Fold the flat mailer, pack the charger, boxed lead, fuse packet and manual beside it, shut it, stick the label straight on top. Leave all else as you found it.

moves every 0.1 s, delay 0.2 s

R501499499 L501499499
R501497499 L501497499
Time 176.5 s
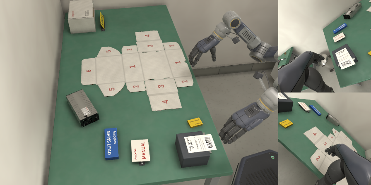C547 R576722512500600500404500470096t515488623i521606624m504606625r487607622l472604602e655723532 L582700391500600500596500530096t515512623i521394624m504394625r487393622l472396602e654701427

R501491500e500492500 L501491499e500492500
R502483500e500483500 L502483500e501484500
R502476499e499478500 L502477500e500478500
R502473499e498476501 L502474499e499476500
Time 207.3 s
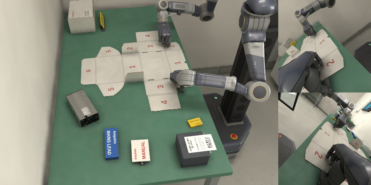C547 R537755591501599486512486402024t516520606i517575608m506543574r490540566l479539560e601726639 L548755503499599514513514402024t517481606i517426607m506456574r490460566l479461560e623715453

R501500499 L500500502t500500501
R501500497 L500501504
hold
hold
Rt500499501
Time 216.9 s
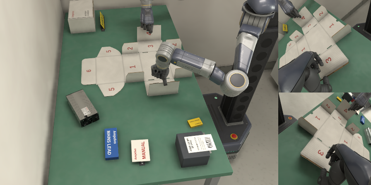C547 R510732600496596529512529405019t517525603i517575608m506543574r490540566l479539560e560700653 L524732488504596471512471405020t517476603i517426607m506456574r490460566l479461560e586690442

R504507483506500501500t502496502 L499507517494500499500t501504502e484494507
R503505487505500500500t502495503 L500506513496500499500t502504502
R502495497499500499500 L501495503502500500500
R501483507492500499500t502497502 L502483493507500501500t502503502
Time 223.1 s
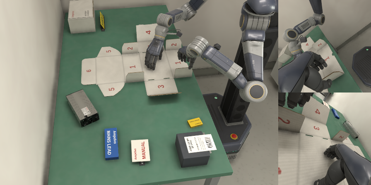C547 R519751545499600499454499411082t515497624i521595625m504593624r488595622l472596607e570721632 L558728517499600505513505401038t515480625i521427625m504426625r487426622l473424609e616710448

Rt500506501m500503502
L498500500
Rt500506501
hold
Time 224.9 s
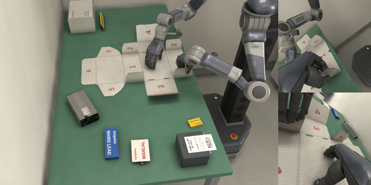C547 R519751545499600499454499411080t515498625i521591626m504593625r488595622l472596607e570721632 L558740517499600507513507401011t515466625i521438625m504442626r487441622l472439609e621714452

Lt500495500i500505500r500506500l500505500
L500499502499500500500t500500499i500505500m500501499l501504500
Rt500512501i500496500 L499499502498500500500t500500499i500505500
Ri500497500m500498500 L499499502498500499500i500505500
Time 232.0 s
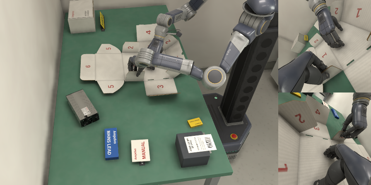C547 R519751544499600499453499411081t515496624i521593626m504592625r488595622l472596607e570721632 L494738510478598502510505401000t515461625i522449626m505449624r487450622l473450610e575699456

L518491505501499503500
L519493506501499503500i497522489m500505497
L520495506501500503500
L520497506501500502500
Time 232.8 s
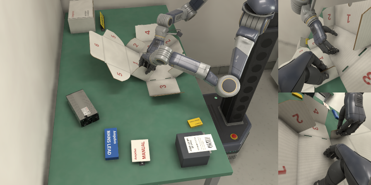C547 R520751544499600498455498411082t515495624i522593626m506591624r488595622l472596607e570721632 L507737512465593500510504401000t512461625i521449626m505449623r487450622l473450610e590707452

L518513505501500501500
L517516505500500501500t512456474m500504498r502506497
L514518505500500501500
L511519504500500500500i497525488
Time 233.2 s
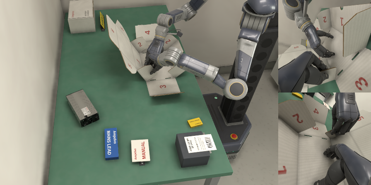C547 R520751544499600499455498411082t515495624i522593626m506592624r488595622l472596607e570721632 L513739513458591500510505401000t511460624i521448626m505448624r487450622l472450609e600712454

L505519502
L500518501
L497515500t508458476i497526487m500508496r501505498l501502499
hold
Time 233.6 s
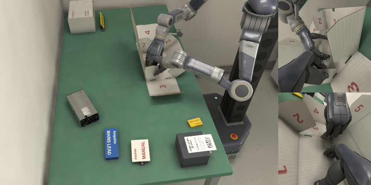C547 R520751544499600499454498411082t514496624i521594626m506593624r488595622l472596607e570721631 L517743514455590500510505401000t513459624i522447626m505448624r488450621l472451609e605716456

hold
hold
hold
R497502500
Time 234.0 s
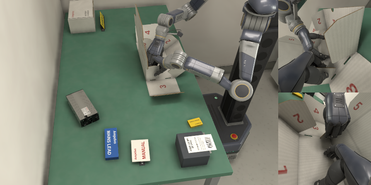C547 R520751544499600499454499411082t514496624i521594625m505593624r488595622l472596607e570721631 L517744515456590500510505401000t513458624i521446627m504448624r488450621l472451609e605716456

hold
R497503500499500500500t501501500
Rm499501500
hold
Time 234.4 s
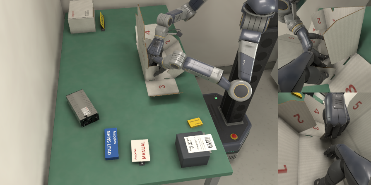C547 R519751544499600499454499411079t515500625i521594626m505593625r488595622l472596607e569721631 L516745515456590500510505401000t513458624i521445627m504448624r488450621l472452609e605716456

R500500500
hold
hold
hold
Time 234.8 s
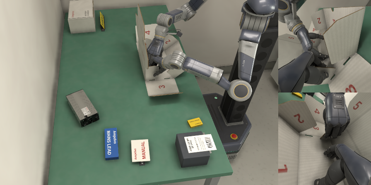C547 R519751544499600499454499411079t515500624i521594626m504594625r488595622l472596607e569721631 L516745515456590500510505401000t513458624i521446627m504448624r488450622l472452609e605716456

L499508498
L502508497500498498500
R500498500t500498500i500501500m500501500r500501500l500501500 L504507497500496498500
R501487502t500497500i500503500m500503500r500502500l500501499 L504507497
R503474504l500501499 L503506498501498498500
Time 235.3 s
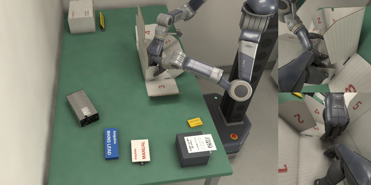C547 R519751544499600499454499411079t515500624i521594626m504594625r488595622l472596607e569721631 L517745514456590499512504401000t513458624i521446627m504447624r488450622l472451609e606717457

R504461503500499500500
R503453500
R503450499500498500500e469478501
R507453500500497500500e471477501
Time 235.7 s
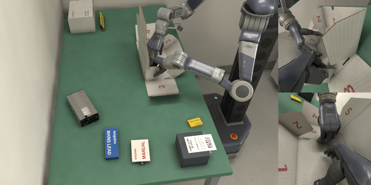C547 R520737545499600499455499411085t515497624i521597626m504597625r488597622l473594607e562716632 L517745514456590498514505401000t512458624i521446627m504447624r488449622l472450609e607717457

R519466500500496500500 Lt509460476m501509496r501506497l502502499
R532481499500493500500
R542493499501491501500
R549501499501490501500
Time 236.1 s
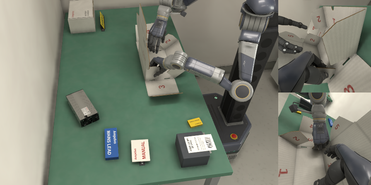C547 R526720545499600499460498408085t515497624i521597626m504597625r488597622l473594607e554711632 L517745514456590498514505401000t512458624i521446627m504447624r488449622l472450609e607717457

R552504498500489501500e513510501
R552504498500489501500e512509501
R552503499501489501500e510509498
R552503499501489501500e509508495
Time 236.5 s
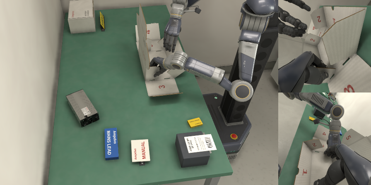C547 R547720544497600499475498403085t515497624i521597626m504597625r488597622l473594607e560715633 L517745514456590498514505401000t513458624i521446627m504447624r488449622l472450609e607717457

R552504498500489501500e507508494
R550506499500490501500e507508494
R539514499501492500500e513508501
R526525498501494500500e519506512
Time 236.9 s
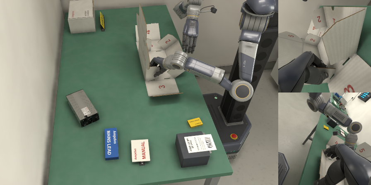C547 R570721544495600499491498400085t515497624i521597626m504597625r488597622l473594607e563718630 L517745514456590498514505401000t513458624i521446627m504447624r488449622l472450609e607717457

R511537498500497500500e519499527
R499545499
R492544499
R489535499
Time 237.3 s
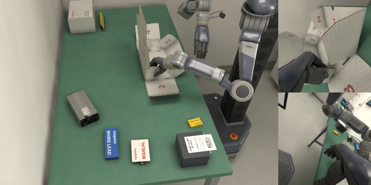C547 R579734543494600499499499400085t515497624i521597626m504597625r488597622l473594607e571718639 L517745514456590498514505401000t513458624i521446627m504447624r488449622l472450609e607717457

R484516498
R480498496
R479488496
R479486497l500502499
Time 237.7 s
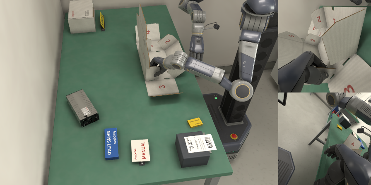C547 R573746543495600499499499400085t515497624i521597626m504597625r488597622l473594607e570716643 L517745514456590498514505401000t513458624i521446627m504447624r488449622l472450609e607717457

R478488497
R477491496l498503499
R479493496l496506498
R482496496l496505498 L502506498500500499500
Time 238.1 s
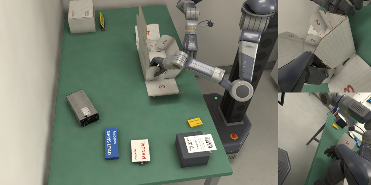C547 R563740541495600499499499400085t515497624i521597626m504597625r488597622l475593607e565714640 L517745514456590498514505401000t513458624i521446627m504447624r488449622l472450609e607717457

R484498497l496505498 L504507499498499505500
R486498497 L505508499496498512500
R492499498 L505508499496498516500
L505508500496499516500
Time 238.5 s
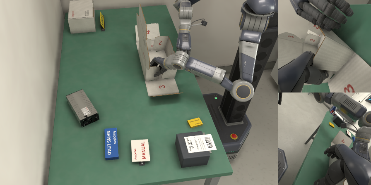C547 R555738540495600499499499400085t515497624i521597626m504597625r488597622l472598606e561713639 L517745514449586496514504401000t512458624i521446627m504447624r488449622l471449609e613720460

L504507500497499509500t510460477i498526488m501510495r501508496l503503499
L503507500498500503500t508460476i497527487r500506497l502502499
L501507501
Rl498500500
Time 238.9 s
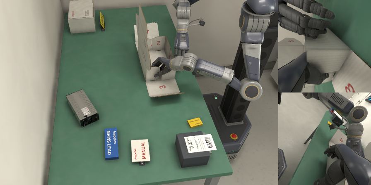C547 R554738539495600499499499400085t515497624i521597626m504597625r488597622l472599605e561713638 L518745513436576491516502401000t513458624i521446627m505447625r488449622l472450609e621723464

hold
R502498501t500505500i500495500m500495500r500496500l499497501
R511492504500499500500t500512500i500488500m500488500r500489500l500492503
R517485511t500512500m500488500r500489500l500494503
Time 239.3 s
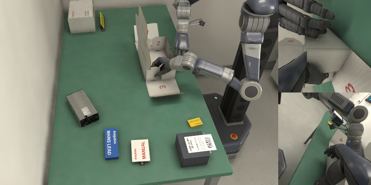C547 R554738539495600499499499400085t515497624i521597626m504597625r488597622l472598606e561713639 L517745514436576491516501401000t513459624i522446627m506447625r487449622l472450609e620723464

R510483526499498500500t500511500i500489500m500488500r500489500l501488503
R499483540497497501500t500511500i500489500m500489500r500489500
R493484547497497501500t500505500i500497500m500499500r500494500l500491501
R491484548497497500500t501519497i500491499m500496499r500495500l500494500
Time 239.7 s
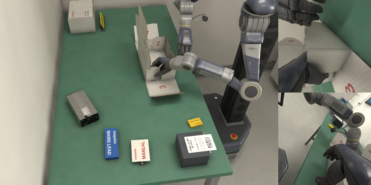C547 R557732548494600497501497400058t515510624i521583626m504583625r488584622l473587609e568710649 L518745514436576491516501401000t513459624i522446627m506447625r487449622l472450609e621723465

R491484548497497500500t500502500i500498500m500498500l500497500
R491485547497497501500t500510498i500492499m500494499l500498500
R488487546497497501500t501519495i500487498m500491499
R484489544497497500500t499496500i500501500m500499500
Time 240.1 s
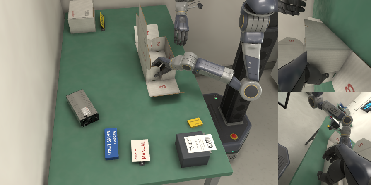C547 R553725569493599491506492401039t516522624i521575625m504578625r488578622l473580610e586703664 L518745514436576490516501401000t513459624i522446627m506447625r487449622l472450609e621723465

R478493541497497500500t499490502m500502501
R471497537497497500500
R465502533497497500500
R462505531496497500500
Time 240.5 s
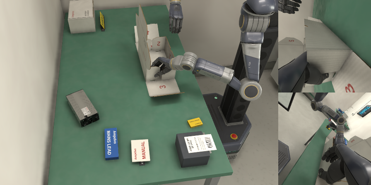C547 R545721587492599485510486401039t515521624i521574625m504575625r488577622l473579610e595700668 L518745514436576490516501401000t513459624i522446627m506447625r487449622l472450609e620723465

R461505530496497500500
R460505530496497500500
R460506530496497500500e475490500
R460506530497498500500e473488500
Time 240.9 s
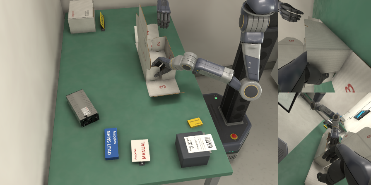C547 R528723601494597478515479403044t515517624i521576625m504576625r488577622l473579610e588699668 L518745514436576490516501401000t513459624i522446627m506447625r487449622l472450609e620723465

R460506530497498500500e470488498
R464505526496498501500e471489496
R479502515498499501500e483494496
Re494498498
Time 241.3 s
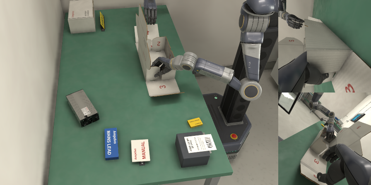C547 R510725615495596472519473406044t515517624i521576625m504576625r488577622l473579610e576694667 L518745514436576490516501401000t513459624i522446627m506447625r487449622l472450609e620723465

hold
R502500499
R501503499500500500500t500506500i500495500m500495500r500495500l500497500
R502513496496500499500
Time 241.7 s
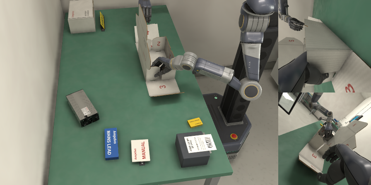C547 R506726617495595471519472406044t515517624i521576625m504576625r488577622l473579610e574693667 L518745514436576490516501401000t513459624i522446627m506447625r487449622l472450609e621723465

R503523492492499498500t500506500m500495500r500494500
R503527491491499498500t500505500i500495500m500495500r500494500l500497500
R502524491492499499500t500504500m500495500r500494500
R502514492497500500500t500499500i500495500m500495500r500494500l500497500e500506496
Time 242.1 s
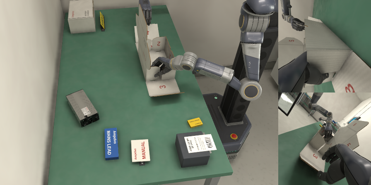C547 R507733615497593463520464409033t515523625i521571625m504571625r488572622l473577610e575699663 L518745514436576490516501401000t513459624i522446627m506447625r487449622l472450609e621723465

R502504494502500501500i500495500m500495500r500494500l500497500
R502498496503500501500i500495500m500495500r500494500l499497500
R501497496503501501500i500495500m500495500r500494500l499497500
R501497496504501500500i500495500m500495500r500494500l500496500
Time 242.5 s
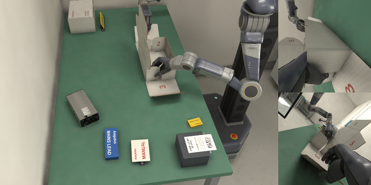C547 R508738612497592460520461410027t515523625i521565625m504565625r488564622l473573610e575701662 L518745514436576490516501401000t513459624i522446627m506447625r487449622l472450609e621723465

R502498496504500500500i500495500m500495500r500494500l500495500
R501498496503500501500i500495500m500495500r500494500l500494500
R501497496503501501500i500495500m500495500r500494499l500494500
R501497496504500501500i500495500m500495500r500495499l500494500
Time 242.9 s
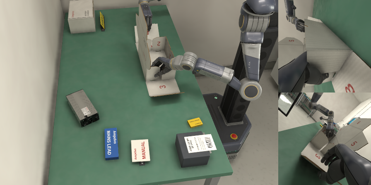C547 R508737611496594465520466408022t514522625i521559625m504559625r488557622l472568610e576700663 L518745514436576490516501401000t513459624i522446627m506447625r487449622l472450609e621723465

R502498496504500501500i500495500m500495500l500494500
R502498495503500500500t500504500i500497500m500499500l500492500
R501498496503501500500t501510499i500497499m500499499l500491499
R501498496503501501500t501516497i500495498m500498499r500497500l500491499
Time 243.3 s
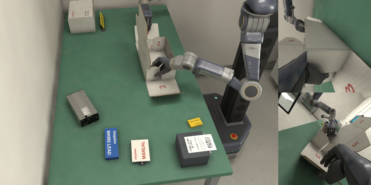C547 R508737610495595470520471406016t515522625i521553626m504553626r488551621l472561610e576700663 L518745514436576490516501401000t513459624i522446627m506447625r487449622l472450609e621723465

R502496494504500501500t502520495i499492497m500496498
R503486490507500501500i499494497m500496498
R503477485509501502500t501512496i499492497m500495498r500498500l500498500e493484507
R504473482510501502500i499491497r500498499
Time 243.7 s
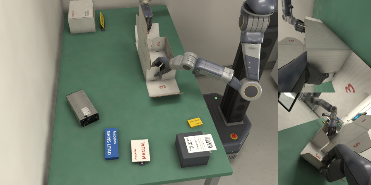C547 R508735608494597476519477405000t515535623i521550625m504551624r488549621l472551609e575698664 L518745514436576490516501401000t513459624i522446627m506447625r487449622l472450609e621723465

R504474481510501502500
R504476479509501502500t501512497i500490497m501496499r501497499
R504478478509502502500t501513496m501496499
R504479476508501502500m500495499
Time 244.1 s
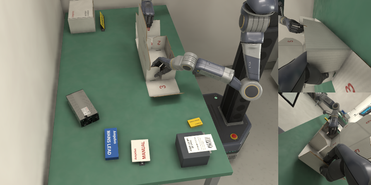C547 R510724601491599491518493402000t515535623i520549625m504549624r487549621l472549609e570690666 L518745514435576491516502401000t513459624i522446627m506447625r487449622l472450609e621723465

R505481475508501501500t501515495e477477496
R505484473508501501500
R505487472508501502500
R506489470508501502500
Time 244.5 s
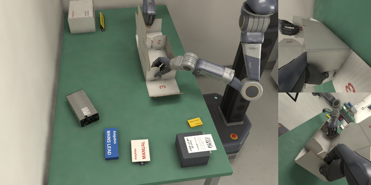C547 R511716591489599505516506402000t515534624i522547625m503548625r488549622l472550609e560681665 L518745514435576491516502401000t514459624i522446627m506448625r487450622l473451609e621723465

R506492467508501502500i499496498m501499499l501498500
R506494467508501502500t502518494r500499499
R505496468508501502500e473481476
R506499468508501501500l501497499e474481474
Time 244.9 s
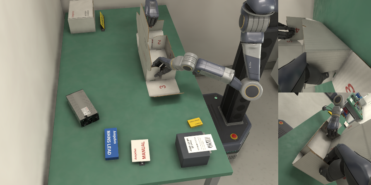C547 R513711578486597518515520403000t515532624i521546624m504547625r488548622l472551610e549673657 L518745514435576491516502401000t514459624i522446627m506448624r487450621l473451608e621723465

R505500471507501501500
R503500483503501501500
hold
hold
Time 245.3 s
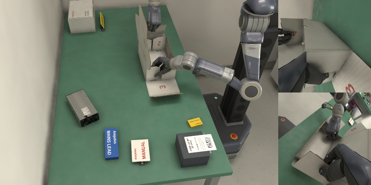C547 R515710566485594530513532406000t515532624i521546624m504547624r488548621l472550610e539666647 L518745514435576490516501401000t514459624i522447627m506448625r487450621l473451609e621723465

hold
R501500499t502516496i499497499r500499500l501498499
R501496499t501507499i500499500m500499500r500499500l501499500
R499478504496500499500t500499500i500501500m500501500r500501500l500501500
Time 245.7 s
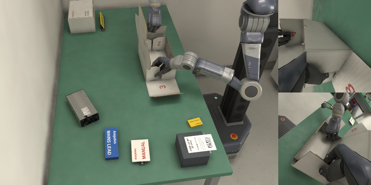C547 R515711566484594530513532406000t515532624i521545624m504547624r488548621l472550610e539666647 L518745514435576490516501401000t514459624i522447627m506448625r487450621l473450609e621723465

R498462513493499498500t500498500i500502501m500502500r500502499l500502500
R496470528491499497500t500496500i500503501m500503500r500504500l500503500e518500524
R494486542490500496500t500496500i500505502m500505500r500505500l500505500e527509531
R493499550491500495500t500491500i501518502m500516501r500514500l500515500
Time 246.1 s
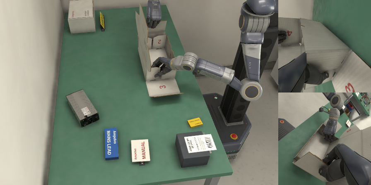C547 R515700570486596523515525404003t515529625i521546624m504548624r488549621l472552610e544665653 L518745513435575491516502401000t514459624i522446627m506448624r487450621l473451608e621723465

R493504553491500495500t500485500i500527502m500520501r500524501l500522499
R493506553492499495500t500479500i500532501m500527501r500526500l499522500e532521522
R493507553492499495500t500475500i500528499m500526500r500526500l500524499e528514517
R493509551492499495500t500479500i500523499m500519501r500518500l500520498e523512512
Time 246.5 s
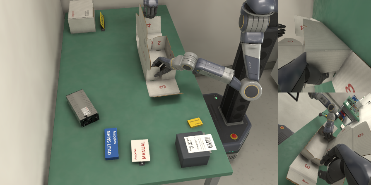C547 R512700592493599508516509402033t515518625i522566627m504565625r488568622l472570610e558674665 L518745514435576490516501401000t514459624i522447627m506448624r487450621l473451609e621723465

R493512550493500495500t500489499m500516499r500515500l501513497e518512508
R493521546494500497500t500499499l500508497e515513505
R493529541495500498500t500504499m500506499e513514502
R495535535496500499500t500503500e510514500
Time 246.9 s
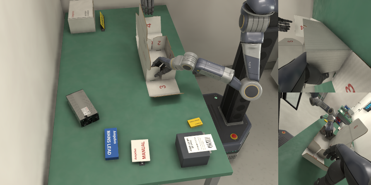C547 R509705614500600496517496401081t515496625i521594626m504591626r488592622l473592608e567680669 L518745514435576490516501401000t514459624i522447627m506448624r487450621l473451609e621724465

R496539527497500500500e507514498
R498544513499500500500e505517495
R501544498e503519493
R504525481e502515494
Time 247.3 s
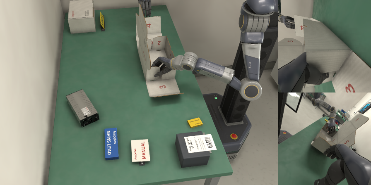C547 R506721629502599489516489402080t515499624i521594626m504594625r488594622l472596607e571687668 L518745514435576490516501401000t514459624i522447627m506448624r487450621l473451609e621723465

R505502468e500508496
R507489461e497504496
R508485459e495502496
R508484459e492500496
